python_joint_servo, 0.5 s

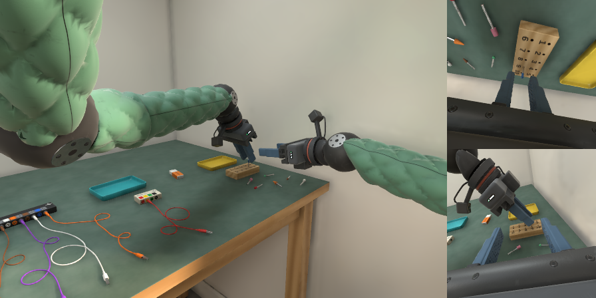R joints 22 -1 -38 74 59 -18 132, 845 244 102, 63 76 -18, 77 -64 0, 65. L joints 33 32 -34 74 54 -62 -25, 923 318 55, 38 -32 -87, 64 77 0, 25. Torso joints 900. Camera 46 244 327, 95 16 -27, 17 -99 -1
right.servo_j([0.384, -0.018, -0.665, 1.299, 1.038, -0.314, 2.305])
right.gripper.move(0.065)
left.servo_j([0.573, 0.557, -0.586, 1.293, 0.944, -1.085, -0.443])
left.gripper.move(0.025)
torso.move(0.900)

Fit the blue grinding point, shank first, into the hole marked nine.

right.servo_j([0.386, -0.017, -0.666, 1.297, 1.042, -0.313, 2.304])
left.servo_j([0.578, 0.633, -0.553, 1.448, 0.970, -1.194, -0.365])
